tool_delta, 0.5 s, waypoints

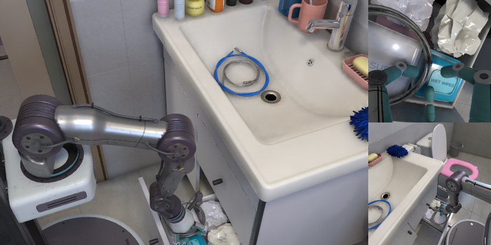R 19 1139 654, 38 92 3, 26 -7 -96, 35, tips 0 -24 111, 21 12 111, -21 12 111. Camera 1572, -1 71 71, 100 1 0

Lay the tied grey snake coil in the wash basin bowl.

R495499511500500500501t500499500i500500501m500500501
